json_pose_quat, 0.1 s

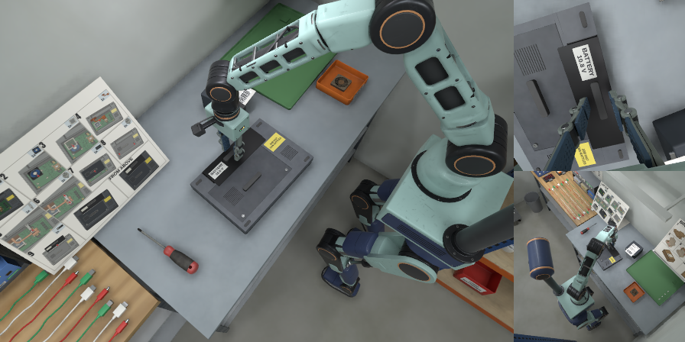R 526 236 62, 0 0 -100, 100 -6 0, 36. Base. Camera 177 574 884, 27 -36 -89, -79 -61 0
{"arm": {"position": [0.526, 0.236, 0.062], "rotation": [0.001, -0.728, -0.685, 0.001], "gripper": 0.036}, "base": [0.000, 0.000, 0.000]}

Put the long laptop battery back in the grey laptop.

{"arm": {"position": [0.532, 0.243, 0.086], "rotation": [-0.009, -0.725, -0.688, -0.005], "gripper": 0.001}}
